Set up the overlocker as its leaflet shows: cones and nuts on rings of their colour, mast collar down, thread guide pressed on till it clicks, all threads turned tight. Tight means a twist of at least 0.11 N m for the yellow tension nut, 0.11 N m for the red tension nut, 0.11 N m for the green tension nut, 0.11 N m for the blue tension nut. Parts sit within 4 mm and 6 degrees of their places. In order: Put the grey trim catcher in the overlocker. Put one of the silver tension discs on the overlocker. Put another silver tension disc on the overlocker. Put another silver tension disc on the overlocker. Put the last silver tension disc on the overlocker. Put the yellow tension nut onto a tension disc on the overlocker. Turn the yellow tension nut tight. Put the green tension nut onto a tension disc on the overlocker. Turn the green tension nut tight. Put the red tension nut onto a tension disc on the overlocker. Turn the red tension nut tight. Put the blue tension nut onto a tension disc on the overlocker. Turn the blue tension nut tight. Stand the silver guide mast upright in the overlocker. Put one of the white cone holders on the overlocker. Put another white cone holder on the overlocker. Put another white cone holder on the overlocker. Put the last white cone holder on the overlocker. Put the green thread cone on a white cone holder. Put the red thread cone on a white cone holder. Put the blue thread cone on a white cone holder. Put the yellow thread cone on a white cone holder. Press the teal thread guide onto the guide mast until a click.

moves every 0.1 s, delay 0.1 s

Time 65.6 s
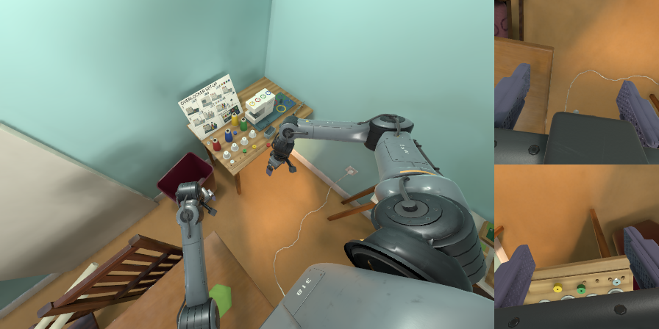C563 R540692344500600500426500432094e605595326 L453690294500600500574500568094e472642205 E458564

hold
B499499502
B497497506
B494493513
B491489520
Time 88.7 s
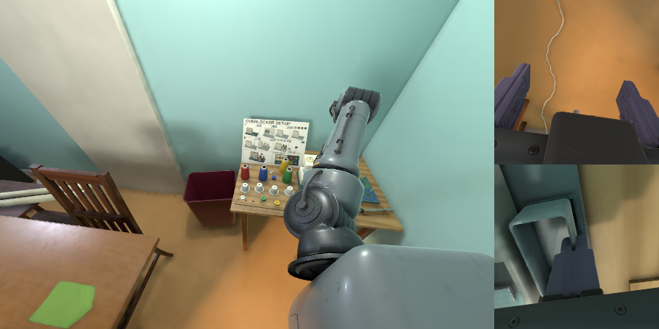C544 R595688393502600500487500401002e577550361 L426700238500600500507500600094e500651186 E414544

R496506496
R497506495
R499506495
R500506495
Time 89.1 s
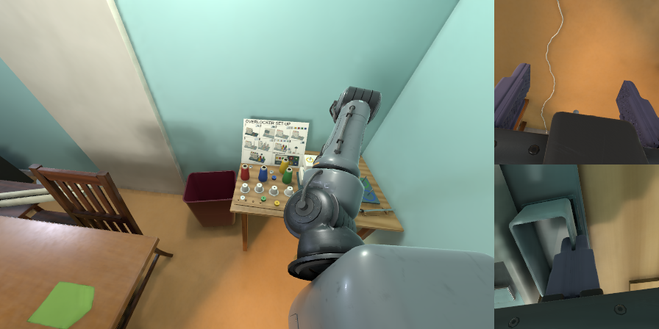C544 R595688393502600501487501401002e577550360 L426699238500600500507500600094e500651186 E414544

R501506496
R502506497
R501506498
R501506500
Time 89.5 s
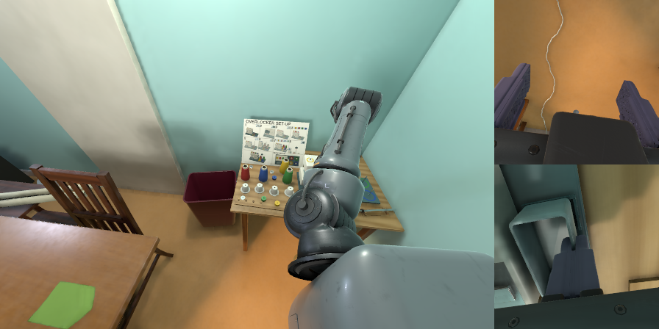C544 R595688393501600500487500401002e577550360 L426699238500600500507500600094e500651186 E414544

R500506500
R499506501
R498506499
R498506498
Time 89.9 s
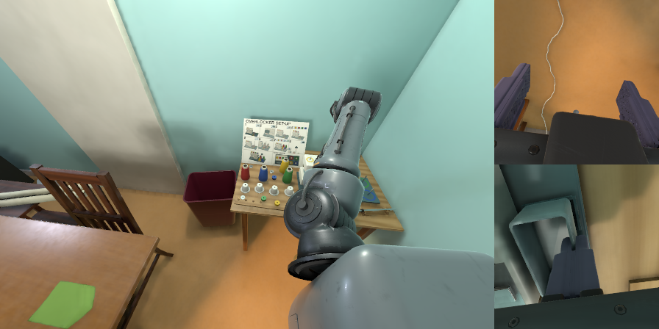C544 R595688393502600500487500401002e577550361 L426700238500600500507500600094e500651186 E414544

hold
hold
hold
R498501498
R498496498
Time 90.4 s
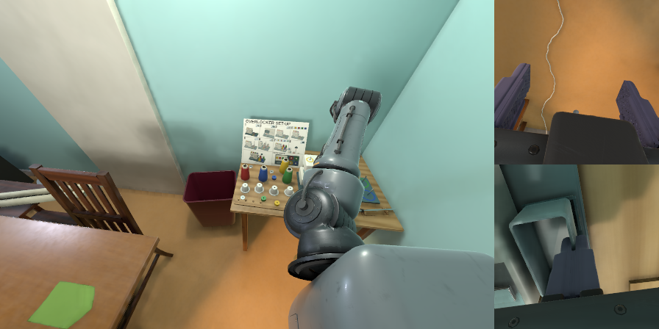C544 R595687393502600500487500401002e577550360 L426699238500600500507500600094e500651186 E414544

R499492500
R500491501
R500495501
hold
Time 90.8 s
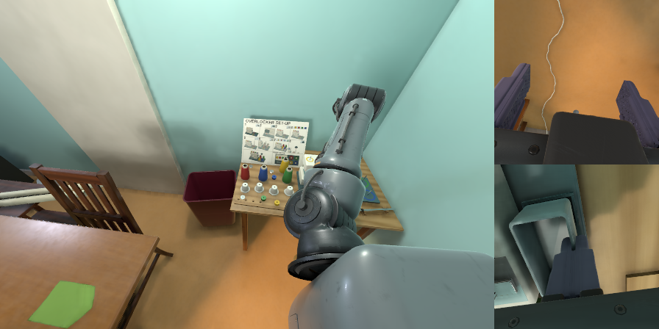C544 R595684393500600500487500401002e577547359 L426699238500600500507500600094e500651186 E414544

hold
hold
R500503501500500501500
R499506501501500502500
